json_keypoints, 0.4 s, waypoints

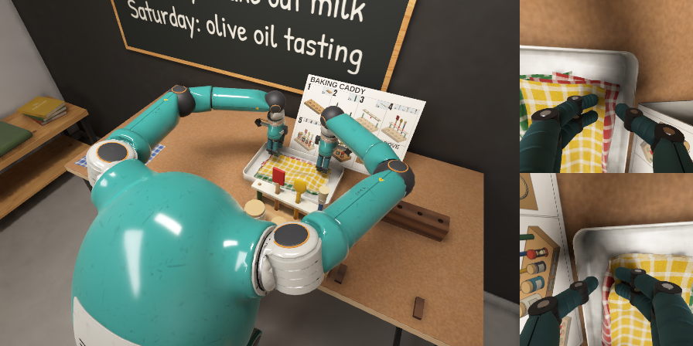R 617 -130 53, 16 0 -99, -99 -4 -16, 20, tips 0 -19 145, 12 18 146, -12 18 146. L 610 63 54, 18 0 -98, 98 3 18, 20, tips 0 19 146, 12 -18 147, -12 -18 146. Base. Camera -201 -322 828, 61 35 -71, 50 -87 0
{"right": {"points": [597.8, -129.9, 170.9, 637.3, -128.8, 55.8, 597.7, -130.3, 49.2], "thumb": [0.0, -19.0, 145.2], "index": [11.5, 18.4, 146.4], "middle": [-11.5, 18.1, 146.5]}, "left": {"points": [589.1, 62.6, 172.0, 630.2, 63.3, 57.5, 590.6, 62.2, 50.3], "thumb": [0.0, 19.3, 145.6], "index": [11.5, -18.1, 146.6], "middle": [-11.5, -17.8, 146.2]}, "base": [0.0, 0.0, 0.000]}

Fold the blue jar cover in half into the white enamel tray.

{"right": {"points": [602.1, -130.3, 172.9, 651.9, -128.7, 61.9, 613.0, -130.2, 51.7], "thumb": [0.0, -19.1, 145.2], "index": [11.5, 19.0, 147.2], "middle": [-11.5, 17.8, 146.4]}, "left": {"points": [591.5, 63.6, 176.4, 642.0, 63.9, 65.7, 603.2, 62.7, 55.3], "thumb": [0.0, 19.8, 145.2], "index": [11.5, -18.9, 147.0], "middle": [-11.5, -18.3, 146.6]}, "base": [0.0, 0.2, 0.000]}
